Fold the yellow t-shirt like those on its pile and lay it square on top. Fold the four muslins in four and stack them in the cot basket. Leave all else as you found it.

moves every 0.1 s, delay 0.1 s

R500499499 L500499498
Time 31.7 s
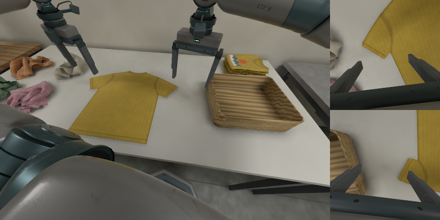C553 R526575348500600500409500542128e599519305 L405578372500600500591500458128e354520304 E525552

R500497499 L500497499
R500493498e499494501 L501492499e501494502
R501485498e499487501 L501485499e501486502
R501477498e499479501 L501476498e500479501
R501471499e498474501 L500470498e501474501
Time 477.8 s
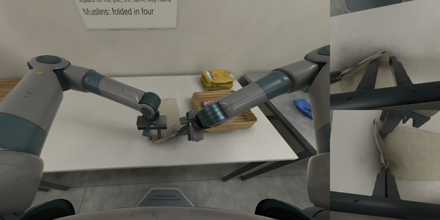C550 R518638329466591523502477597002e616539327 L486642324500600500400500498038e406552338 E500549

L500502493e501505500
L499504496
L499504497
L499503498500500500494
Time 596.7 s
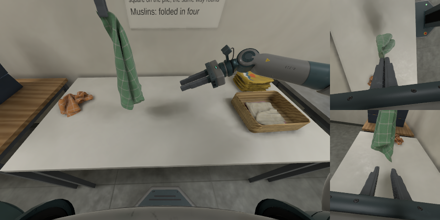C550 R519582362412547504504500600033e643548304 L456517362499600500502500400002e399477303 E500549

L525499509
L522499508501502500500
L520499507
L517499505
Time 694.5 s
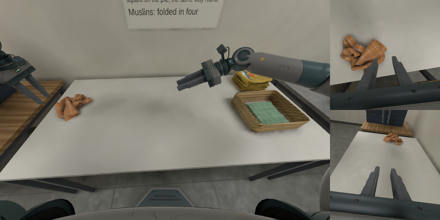C550 R515582362412547502502500600031e641549307 L347600357501600500502500400040e340533271 E500549

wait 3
R502500499
hold
hold
L501498499
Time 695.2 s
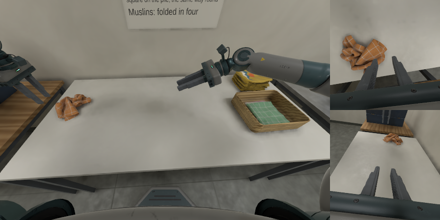C550 R515582362412547502502500600031e641549307 L346600357500600500502500400040e340533271 E500549

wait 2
L501499499500501500500
L502501499500503500500
L502504499500506500500
L502507499500510500500
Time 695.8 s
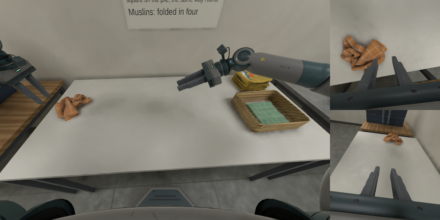C550 R515582362412547502502500600031e641549307 L347600357501600500500500400040e340533271 E500549

L502511499500514501500
L502514499500518501500
L502516498500521500500
L502517499500523500500
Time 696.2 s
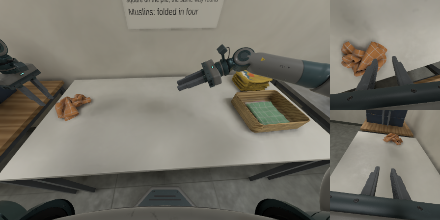C550 R515582362412547502502500600031e641549307 L347604357500600500483500402040e340535272 E500549

L502518499500523500500
L502518499501523500500
L502518499501523500500e500503501
L502518499501523500500
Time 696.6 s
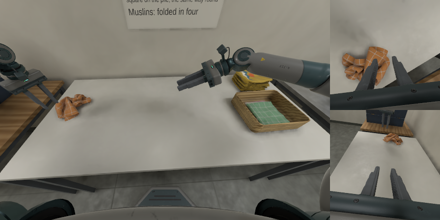C550 R515582362412547502502500600031e641549307 L347611357500600500456500410040e340537272 E500549

L502518498500522500500
L502518498500520500500
L502518499500517500500
L502517500500515500500
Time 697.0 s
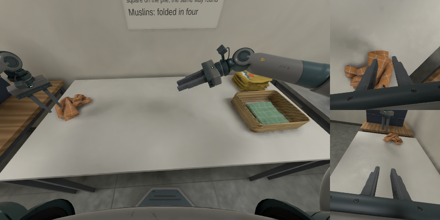C550 R515583362412547502502500600031e641549307 L348617357500600500437500423040e340539272 E500549

L502518500500514500500
L501517500501513500500e500510503
L501516499501512500500
L501515499501510500500
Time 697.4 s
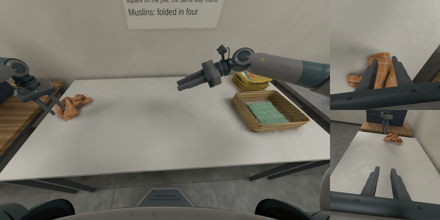C550 R515583362412547502502500600031e641549307 L348625357500600500423500436040e340541273 E500549

L501513500500509500500
L501511500500509500500
L501510500500508500500
L501508500500507500500
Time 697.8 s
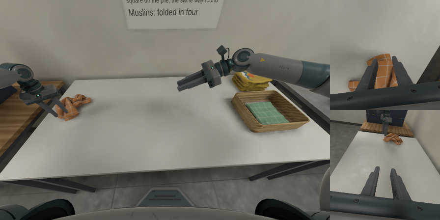C550 R515583362412547502502500600031e641549307 L348630357500600500416500446040e340544274 E500549

L501506500500505500500
L501505499500504500500
L500503499
hold
